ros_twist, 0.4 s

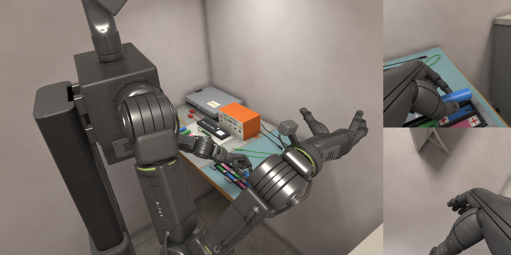R 395 -367 502, 61 78 13, 79 -60 -9, 81, tips 13 -10 103, 18 89 104, 3 90 105, -11 90 102, -24 88 86. L 425 4 49, 20 -50 -84, -98 -16 -14, 6, tips 14 -27 104, 14 -53 105, 5 -37 53, -8 -36 47, -18 -35 43. Base. Camera -10 -726 805, 27 81 -52, 92 -38 -12

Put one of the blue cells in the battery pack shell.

right_twist: {linear: {x: 0.001, y: 0.000, z: 0.000}, angular: {x: 0.00, y: 0.00, z: 0.00}}
right_gripper: {position: 0.081}
right_thumb: {thumb_x: 0.000, thumb_y: 0.000, thumb_z: 0.000}
right_index: {index_x: 0.000, index_y: 0.000, index_z: 0.000}
right_middle: {middle_x: 0.000, middle_y: 0.000, middle_z: 0.000}
right_ring: {ring_x: 0.000, ring_y: 0.000, ring_z: 0.000}
right_little: {little_x: 0.000, little_y: 0.000, little_z: 0.000}
left_twist: {linear: {x: -0.005, y: -0.003, z: -0.049}, angular: {x: -0.01, y: 0.02, z: -0.08}}
left_gripper: {position: 0.000}
left_thumb: {thumb_x: 0.000, thumb_y: 0.000, thumb_z: 0.000}
left_index: {index_x: 0.000, index_y: 0.000, index_z: 0.000}
left_middle: {middle_x: 0.000, middle_y: 0.000, middle_z: 0.000}
left_ring: {ring_x: 0.000, ring_y: 0.000, ring_z: 0.000}
left_little: {little_x: 0.000, little_y: 0.000, little_z: 0.000}
cmd_vel: {linear: {x: 0.000, y: 0.000}, angular: {z: 0.000}}
